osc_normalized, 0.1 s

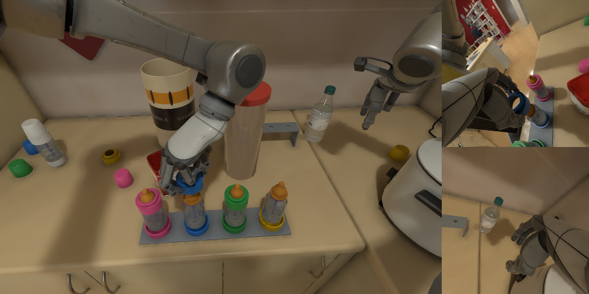R 506 -501 223, 1 0 -100, 71 -71 0, 46, tips 13 19 134, 26 82 135, 7 82 135, -11 44 71. L 429 -23 201, 0 0 -100, 50 -87 0, 49, tips 13 -18 134, 26 -82 135, 7 -83 135, -11 -47 60. Base. Head -13 42. Camera 136 -22 545, 72 -17 -67, -22 -97 0

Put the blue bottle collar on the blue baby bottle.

[0.000, 0.000, 0.000, 0.000, 0.000, 0.000, 0.11, 0.000, 0.000, 0.000, 0.000, 0.000, 0.000, 0.000, 0.000, 0.000, 0.000, 0.000, 0.000, -0.003, 0.001, -0.005, 0.000, 0.000, 0.000, 0.35, 0.003, -0.024, -0.006, -0.004, 0.014, 0.000, 0.005, 0.008, 0.000, 0.000, 0.000, 0.000, 0.000, 0.000, 0.000, 0.000, 0.000]
